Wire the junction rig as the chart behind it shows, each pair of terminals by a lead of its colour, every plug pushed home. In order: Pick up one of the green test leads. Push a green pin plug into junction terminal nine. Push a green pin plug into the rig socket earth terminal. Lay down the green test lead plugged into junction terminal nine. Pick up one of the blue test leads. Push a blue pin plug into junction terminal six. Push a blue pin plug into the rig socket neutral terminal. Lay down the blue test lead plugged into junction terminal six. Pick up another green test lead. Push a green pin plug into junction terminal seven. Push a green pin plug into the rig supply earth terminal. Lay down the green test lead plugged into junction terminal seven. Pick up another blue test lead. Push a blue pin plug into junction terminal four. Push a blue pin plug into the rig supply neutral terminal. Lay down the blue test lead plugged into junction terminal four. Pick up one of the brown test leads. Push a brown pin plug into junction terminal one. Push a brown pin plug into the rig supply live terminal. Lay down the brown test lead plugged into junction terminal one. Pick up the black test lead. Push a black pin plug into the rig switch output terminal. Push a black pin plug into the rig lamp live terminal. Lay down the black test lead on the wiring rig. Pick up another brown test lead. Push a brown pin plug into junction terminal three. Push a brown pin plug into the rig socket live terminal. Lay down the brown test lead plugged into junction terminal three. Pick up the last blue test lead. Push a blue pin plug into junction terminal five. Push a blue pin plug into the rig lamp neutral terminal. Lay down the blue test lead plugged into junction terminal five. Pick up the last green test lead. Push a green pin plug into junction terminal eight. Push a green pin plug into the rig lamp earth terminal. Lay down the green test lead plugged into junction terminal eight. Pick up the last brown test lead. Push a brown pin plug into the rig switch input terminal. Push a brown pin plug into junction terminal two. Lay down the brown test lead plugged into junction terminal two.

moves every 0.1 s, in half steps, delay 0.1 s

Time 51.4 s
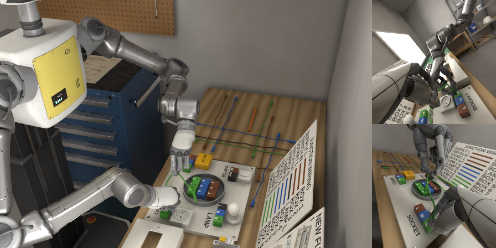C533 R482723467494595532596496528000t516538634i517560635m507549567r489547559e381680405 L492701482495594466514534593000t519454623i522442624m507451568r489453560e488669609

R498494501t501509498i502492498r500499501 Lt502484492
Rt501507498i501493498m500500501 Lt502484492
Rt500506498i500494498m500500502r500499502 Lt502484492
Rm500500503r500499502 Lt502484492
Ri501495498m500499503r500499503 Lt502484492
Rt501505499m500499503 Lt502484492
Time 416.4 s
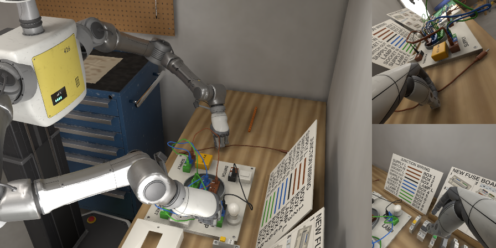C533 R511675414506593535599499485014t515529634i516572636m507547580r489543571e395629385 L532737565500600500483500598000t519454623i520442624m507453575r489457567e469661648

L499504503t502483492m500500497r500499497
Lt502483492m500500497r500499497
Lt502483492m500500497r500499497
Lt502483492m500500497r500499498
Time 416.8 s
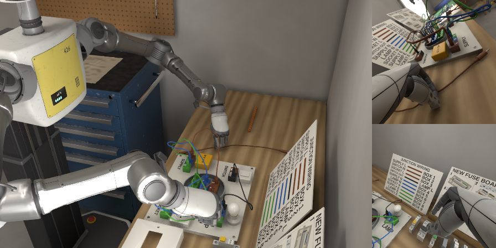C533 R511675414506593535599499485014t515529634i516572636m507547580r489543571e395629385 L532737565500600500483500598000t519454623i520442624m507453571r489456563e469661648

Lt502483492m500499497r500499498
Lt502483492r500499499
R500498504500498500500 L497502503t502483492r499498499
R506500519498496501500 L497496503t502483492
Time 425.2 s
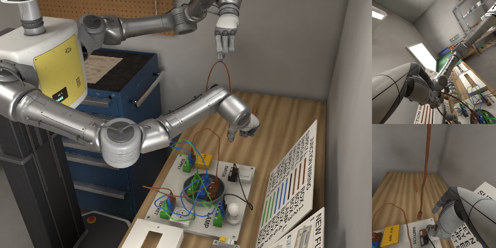C533 R542684513476593529580502560020t514525634i516576636m507547580r489543571e456637441 L530617521495594466514534593000t519454624i519442624m507452568r488453560e498619627

R468494533 Lt502483491
R480496519 Lt502483492
R489498509 Lt502483492
Lt502483491
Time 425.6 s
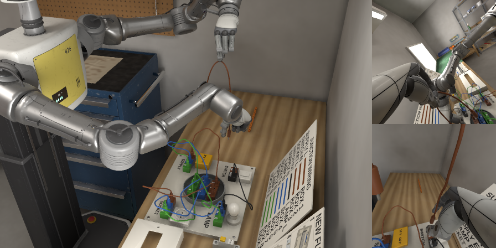C533 R538684518475592529580503560020t514525634i516576636m507547580r489543571e456638441 L529617521495594466514534593000t519454624i519442625m507452568r488453560e498619627

Lt502483491
Lt502483491
Lt502483491
R498498496502500499500 Lt502483491
R501498493 Lt502483492
R501498493501502497500 Lt502483492
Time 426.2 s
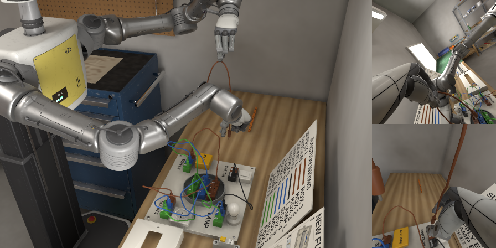C533 R538684518475592529580503560020t514525634i516576636m507547580r489543571e456638441 L529617521495594466514534593000t519454623i519442624m507452568r488453560e498619627

Lt502483491
R497498497 Lt502483491
Lt502483491
Lt502483491
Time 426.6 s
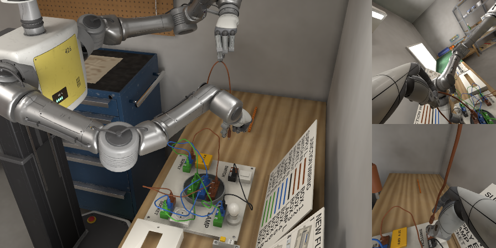C533 R539684518476592530581502559020t514525634i516576636m507547580r489543571e455638440 L530617521495594466514534593000t519454623i519442624m507452568r488453560e498619627

Lt502483491
Rt501503500i500497500 Lt502483492
R499498498t501506500i500495500 Lt502483492
R499496498501498497500i500495500 Lt502483491
Rt501504500i500494500 Lt502483491
Rt501503500i500494500 Lt502483491
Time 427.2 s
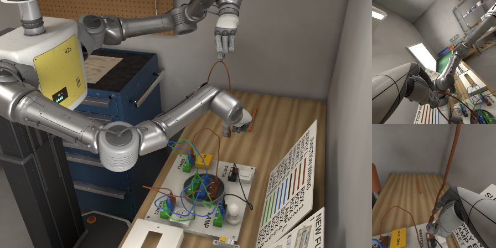C533 R539684518477593530580501560012t515531634i517571636m507547580r489543571e455638440 L530617521495594466514534593000t519454623i519442624m507452568r488453560e498619627

Rt500503500i500494500 Lt502483491
Rt500503500i500494500 Lt502483491
Rt501504500i501494500 Lt502483492
Rt501504500i501494500 Lt502483492
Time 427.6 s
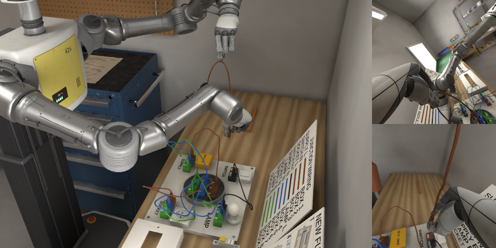C533 R539684518477593530580501560004t516535634i517563636m507547580r489543571e455638440 L530617521495594466514534593000t519454624i519442624m507452568r488453560e498619627

Rt501504500i501494500 Lt502483491
Rt500502500i500496499 Lt502483491
Rt502517494i503482492m500500498r500500498 Lt502483491
Rt504531486i506470484m500500496r500500497 Lt502483491
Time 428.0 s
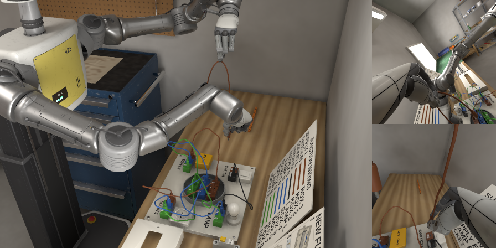C533 R539684518477593530580501560001t516536634i517559636m507547579r489543571e455638440 L530617521495594466514534593000t519454623i519442624m507452568r488453560e498619627

Rt505538481i508465479r500500497 Lt502483491
Rt504537482m500500497r500500497 Lt502483492
Rt505537482i508464479m500500497r500500497 Lt502483492
Rt505536482m500500497r500500497 Lt502483491
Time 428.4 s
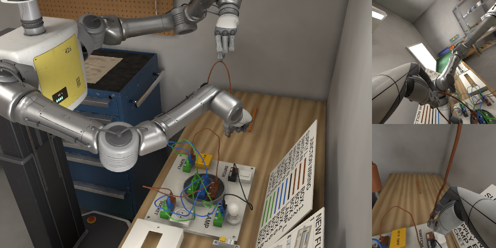C533 R539684518477593530580501560000t517538634i518559635m507547575r489543566e455638440 L530617521495594466514534593000t519454624i519442625m507452568r488453560e498619627

R497498499500502500500t505537482m500500497r500501497 L500500500t502483491
R501500497500506500500t505537482m500500497r500501497 L514506503t502483491
R506502498499512498500t505536482m500500497r500501497 L531516506t502483491
R512504497499520498500t505537482m500500497 L549526512t502483491
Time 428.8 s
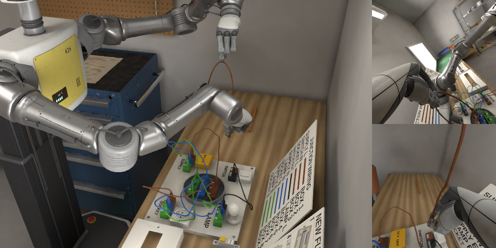C533 R540684517478593531583501556000t517538634i518559635m507548571r489544562e455638440 L533619522495594466514534593000t519454623i519442624m507452568r488453560e499620626

R514508496499526498500t505537482m500500497r500501498e497502499 L561534515t502483492
R514514496499526498500t505537482m500501498 L564542518t502483492
R512522497501526497500t505537482m500501498r500502499 L562550517t502483491
R507534497501526497500t505537482 L557562517t502483491
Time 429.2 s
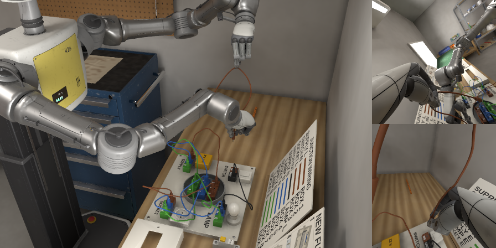C533 R544687517485593534591500540000t517538634i518559635m507549568r489546560e454640439 L547628525495594466514535593000t519454624i519442624m507452568r488453560e500623623

R503544497499528498500t505537482 L553572517t502483491
R497556499499528498500t504537482 L549586518t502483492
R496566500498526496500t504537482 L544592516t502483492
R494572501500526496500t504537482 L534594514t502483491
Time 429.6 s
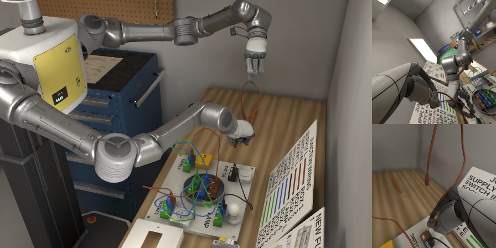C533 R545699517493593535598499522000t517538634i518559635m507549568r489547560e451650441 L558645529495594466514535593000t519454624i519442625m507452568r488453560e500631619

R494570501501526497500t504537482 L521584508t502483491e498532486
R493564499499524498500t504537482 L509570505t502483491
R496554500499520498500t504537482 L500552500t502483492
R496536500499514498500t504537482 L496534500t502483492
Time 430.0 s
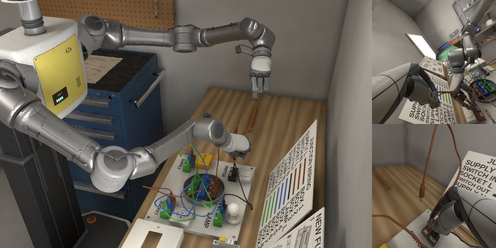C533 R545712517500593536600498505000t517538634i518559635m507549568r489547560e446662445 L561661530495594466514534593000t519454623i519442624m507452568r488453560e499638618

R496520500499508498500t504537482 L495518498t502483491
R497508497t504537482 L497506499t502483491
Rt504537481 Lt502483491
Rt504537481 L497498499t502483491
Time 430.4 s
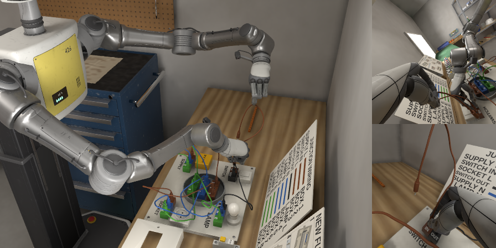C533 R545716517502593536600498502000t517538634i518559635m507549568r489547560e445665446 L561664530495594466514534593000t519454623i519442624m507452568r488453560e499639618

Rt504537482 Lt502483492
Rt504536482 Lt502483492
Rt504536482 Lt502483491
R498496501t504536482 Lt502483491
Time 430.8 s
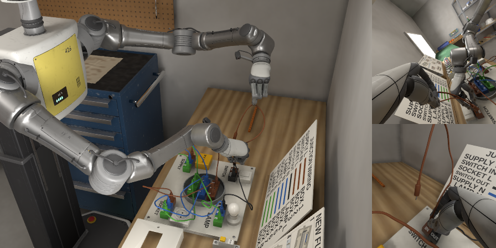C533 R545716517502593536600498502000t517538634i518559635m507549568r489547560e445665446 L561664530495594466514534593000t519454624i519442624m507452568r488453560e499639618

Rt504536482 Lt502483491
Rt504536482 Lt502483491
Rt504536482 Lt502483491
Rt504536482 Lt502483492
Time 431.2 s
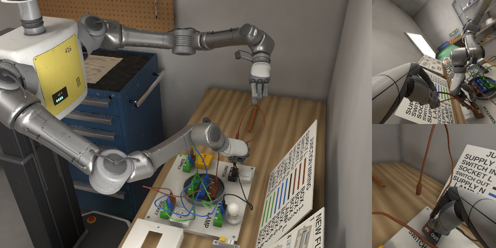C533 R545715517502593536600498502000t517538634i518559635m507549568r489547560e445665447 L561664530495594466514534593000t519454623i519442624m507452568r488453560e499639618

Rt504536482 Lt502483492
Rt504536482 Lt502483491
Rt504536482 Lt502483491
Rt504536482 Lt502483491
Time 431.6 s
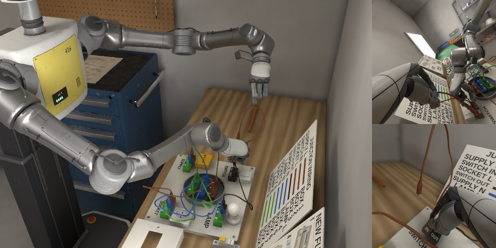C533 R545715517502593536600498502000t517538634i518559635m507549568r489547560e445665447 L561664530495594466514534593000t519454623i519442624m507452568r488453560e499639618

Rt504536482 Lt502483491
Rt504536482 Lt502483491
R497500499t504536482 Lt502483492
R498508496502500499500t504536482e504496505 Lt502483492
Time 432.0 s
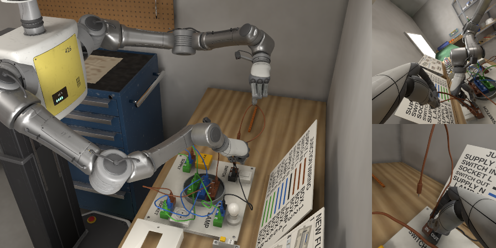C533 R545716517502593536600498502000t517538634i518559635m507549568r489547560e445665447 L561664530495594466514534593000t519454623i519442624m507452568r488453560e499639618

R500514496t504536482 Lt502483491
R500514496t504536482 Lt502483491
R499508498t504536482 Lt502483491
R497506499t504536482 Lt502483491
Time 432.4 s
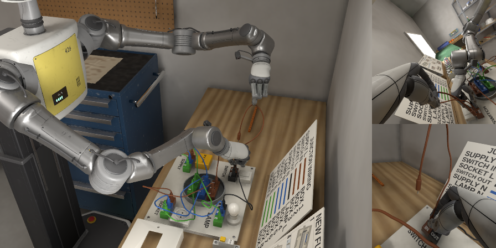C533 R546719517502593536600497502000t517538634i518559635m507549568r489547560e445665447 L561664530495594466514534593000t519454623i519442624m507452568r488453560e499639618

R497506499t504536482 Lt502483491
R497506499t504536482 Lt502483491
R497506499t505537481i508462478 Lt502483492
Rt505537481 Lt502483492
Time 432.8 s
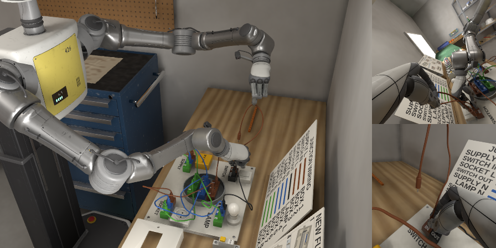C533 R546720517502593536600497502000t517538634i517559635m507549568r489547560e445666448 L561664530495594466514534593000t519454623i519442624m507452568r488453560e499639618

Rt505537482 Lt502483491
Rt505537482 Lt502483491
Rt505537482 Lt502483491
R495504498t505538481i509459476 Lt502483491
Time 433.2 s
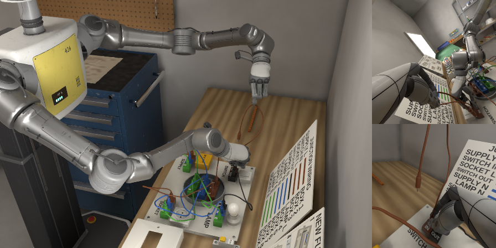C533 R546720517502593536600497502000t517539633i518560636m507549567r489547560e445666448 L561664530495594466514534593000t519454623i519442624m507452568r488453560e499639618

R495510498t505539479i509458474 Lt502483491
R493516499t505539479i509457474 Lt502483491
R493520499t505539479 Lt502483492
R493522499t505539479 Lt502483492
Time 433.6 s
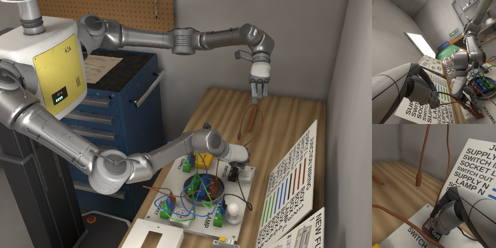C533 R545721517502593537600497502000t517540633i518561636m507549567r489547560e444666448 L561664530495594466514534593000t519454623i519442624m507452568r488453560e499639618

R493526499t505539479 L497498499t502483491
R493528499t505539479 Lt502483491
R493528499t505539479 Lt502483491
Rt505539479 Lt502483491
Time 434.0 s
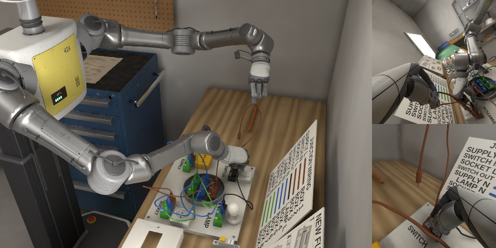C533 R545723516503593537600496502000t517540633i518561636m507549566r489547560e444667449 L561664530495594466514534593000t519454623i519442624m507452568r488453560e499639618

Rt505539479 Lt502483491
Rt505539479 Lt502483491
R495518498t504535482i508459477 Lt502483491
R496510500t503528488i506466484r500500499 Lt502483491
R497502499t502520493i505474489 Lt502483491
R498498501t501515495i503479492 Lt502483491
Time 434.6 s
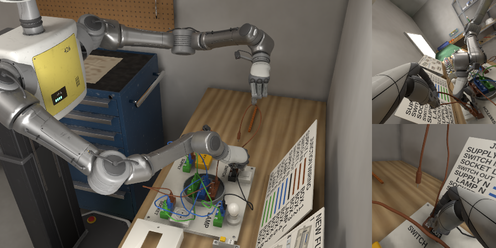C533 R545722517502593537600497502000t517539634i517560636m507549567r489547559e444667449 L561664530495594466514534593000t519454623i519442624m507452568r488453560e499639618

R497496499t501513496i503483494 Lt502483491
R497494499t501512497i502486496r500500501 Lt502483491
R497492499t501510497i502488496 Lt502483491
Rt501509498i502489497m500500501 Lt502483491
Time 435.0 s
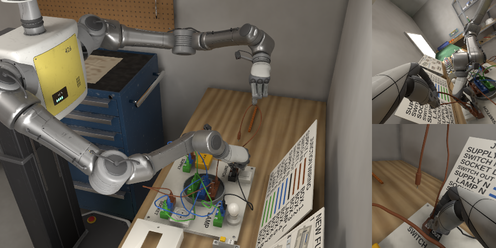C533 R546722517502593536600497502001t516537635i517560637m507549567r489547560e445667449 L561664530495594466514534593000t519454623i519442624m507452568r488453560e499639618

Rt501509498i502490497m500500502r500499501 Lt502483491
Rt501508498i502491497m500499503r500499502 Lt502483491
Rt501508498i501491497m500499503r500499503 Lt502483491
Rt501508498m500499503r500499503 Lt502483491
Rt501508498 Lt502483491
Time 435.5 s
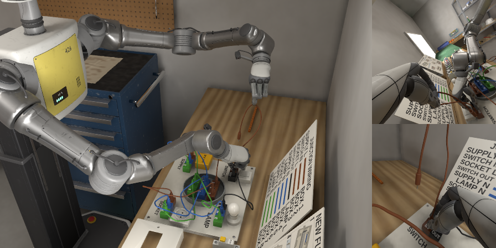C533 R546722516502593536600497502001t516536635i517560637m507548571r489546562e444667449 L561664530495594466514534593000t519454623i519442624m507452568r488453560e499639618

R496494500i501492498m500500502r500499502 Lt502483491
Lt502483491
Rt501507498m500500502r500500502 Lt502483491
Rt501507498 Lt502483491
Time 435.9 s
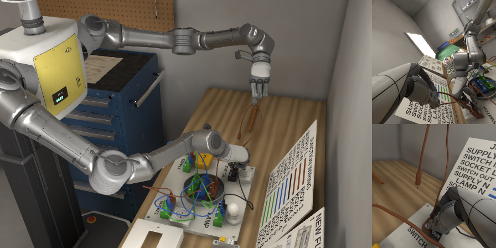C533 R546721517502593536600497502001t516536635i517560637m507547574r489545565e444667448 L561664530495594466514534593000t519454623i519442624m507452568r488453560e499639618

Lt502483491
Lt502483491
Rt501506499i501494498m500500501r500499501 Lt502483491
R496494500t500500499i500501499m500500503r500499503 Lt502483491
R495486493t499495499i499509499m500500505r500499505 Lt502483491
R496474484t499494499i499511499m500500505r500499505 Lt502483491
R496452471500496500500t499494500i499510499m500500502r500500504 L493498494t502483491
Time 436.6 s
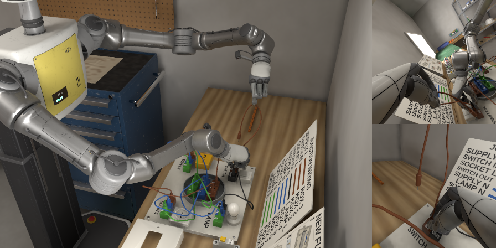C533 R545720516502593536600497502006t516534634i517565636m507547578r489544569e444666447 L561664531495594466514534593000t519454623i519442624m507452568r488453560e499639618

R495428463501490502500i500505500m500500501e514446451 L490498487t502483491
R488410451501482502500t500499500 L483498475t502483491
R477410440499476503500 L473496462t502483491
R467426432499474503500r500500499 L462496447t502483491
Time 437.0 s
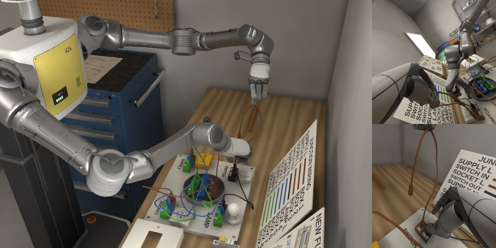C533 R544705508499593536599497510014t515530634i517572636m507547580r489544572e445654433 L559664527495594466514534593000t519454623i519442624m507452568r488453560e499640617

R459448430500474504500 L455498434t502483492
R462472442500478504500 L452498427t502483492
R472486460499484503500 L453498431t502483491e506508473
R482494479501492502500 L459498439t502483491e505504476
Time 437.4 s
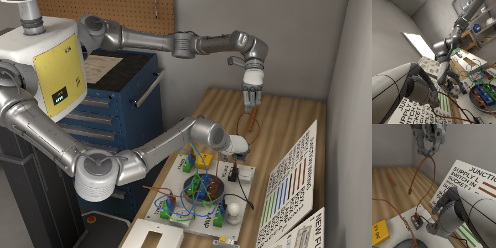C533 R537696495491593535597499526014t515530634i517572636m507547580r489544571e441646421 L550664514495594467514534593000t519454624i519442625m507452568r488453560e499642614

R492496491 L466498451t502483491
L475496467t502483491
L482498479t502483491
L488498488t502483491
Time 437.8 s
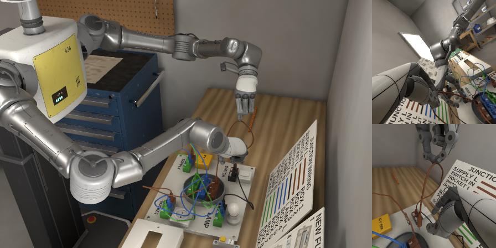C533 R536696493490593535596500528014t515530634i517572636m507547580r489544571e441645420 L545664505495594466514534593000t519454623i519442624m507452568r488453560e500643611

Lt502483491
Lt502483491
Lt502483491
Lt502483491
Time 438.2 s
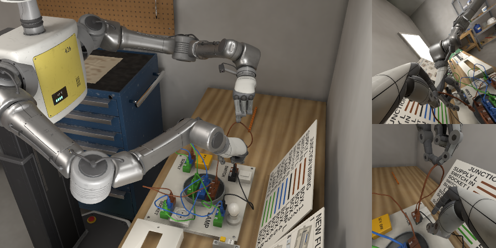C533 R536696493490593535596500528014t515530634i517572636m507547580r489544571e441645420 L544664504495594466514534593000t519454623i519442624m507452568r488453560e500643611

Lt502483491
Lt502483491
R497500499 Lt502483491
Lt502483491
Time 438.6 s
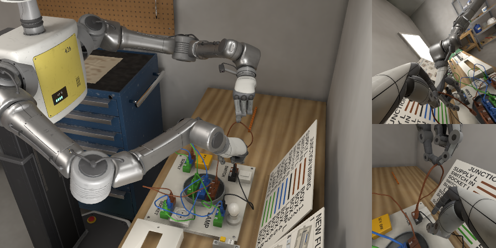C533 R536696493490593535596500528014t515530634i517572636m507547580r489544571e441645420 L544664504495594466514534593000t519454623i519442624m507452568r488453560e500643611

Lt502483491
Lt502483491
Lt502483491
Lt502483491
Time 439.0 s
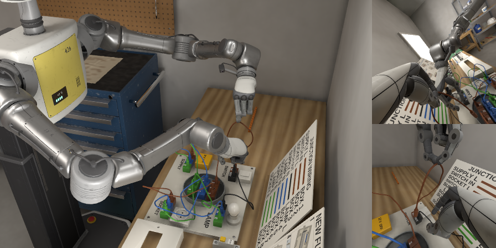C533 R536696493490593535596500528014t515530634i517572636m507547580r489544571e441645420 L544664504495594466514534593000t519454623i519442624m507452568r488453560e500643611

Lt502483491
Lt502483491
Lt502483491
Lt502483491
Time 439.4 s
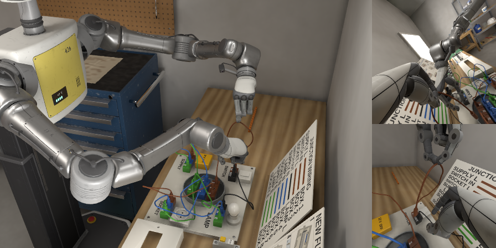C533 R536696493490593535596500528014t515530634i517572636m507547580r489544571e441645420 L544664504495594466514534593000t519454623i519442624m507452568r488453560e500643611

Lt502483491
R497500503t500498500i500502500 Lt502483491
R495500519500498504500t499495500i499504500 Lt502483491
R492500536499498509500 Lt502483491
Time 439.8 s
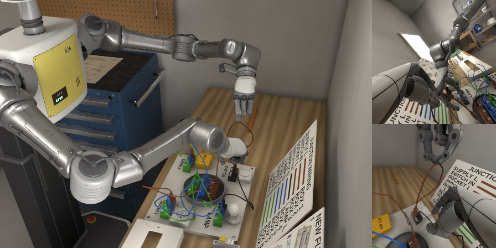C533 R536696494490593535596500528015t515529634i517573636m507547580r489544571e442645421 L544664504495594466514534593000t519454623i519442624m507452568r488453560e500643611

R490498552499500509500i500503500 Lt502483491
R487498556499500509500 Lt502483491
R486498545 Lt502483491
R489498526 Lt502483491
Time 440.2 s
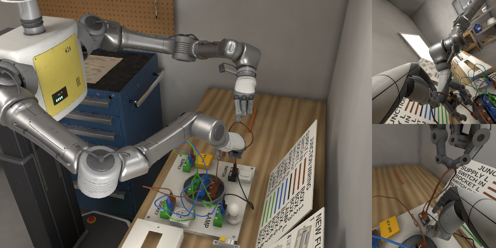C533 R534696504483592535595507529021t514525634i517577636m507547580r489544571e445645427 L544664504495594466514534593000t519454623i519442624m507452568r488453560e500643611

Lt502483491
Lt502483491
Lt502483491
Lt502483491
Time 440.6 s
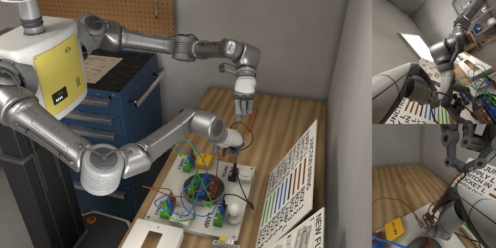C533 R533697506483592535595507529021t514525634i517577636m507547580r489544571e446646427 L544664504495594466514534593000t519454623i519442624m507452568r488453560e500643611

Rt500503500i499497500 Lt502483491
R498496501503502497500t501505500i500494500 Lt502483491
R498496501505502496500t501505500i500494500 Lt502483491
Rt501504500i501493500 Lt502483491
R497498497502500499500t500504500i500494500 Lt502483491
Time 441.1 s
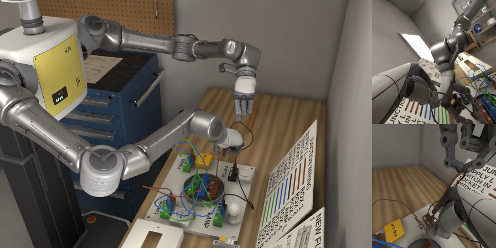C533 R533696507485592536596505528013t515530634i517571636m507547580r489544571e445647427 L544664504495594466514534593000t519454623i519442624m507452568r488453560e500643611

Ri500493499 Lt502483491
Rt500503500i500493499 Lt502483491
Rt501504500i501494500 Lt502483491
Rt501504500 Lt502483491
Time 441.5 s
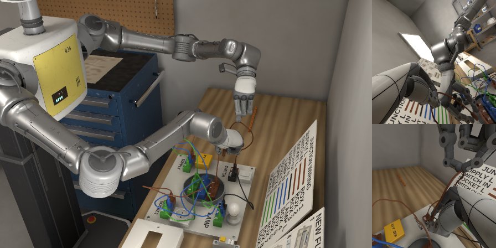C533 R533696506485592537596504528005t516533634i517562635m507547580r489544571e445647427 L544664504495594466514534593000t519454623i519442624m507452568r488453560e500643611

Rt501504500i501496500 Lt502483491
Rt500507498i501492497 Lt502483491
Rt502521492i504478490m500500497r500500497 Lt502483491
Rt504534484i507467481 Lt502483491
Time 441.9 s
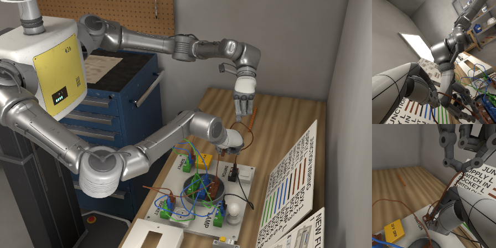C533 R533696506485592537596504528001t516536634i517559635m507547580r489544571e445647427 L544664504495594466514534593000t519454623i519442624m507452568r488453560e500643611

Rt504537482i507466480m500500496r500500497 Lt502483491
Rt504537482i507465480m500500497r500500497 Lt502483491
Rt504536482m500500497r500500497 Lt502483491
Rt504536482m500500497r500501497 Lt502483491
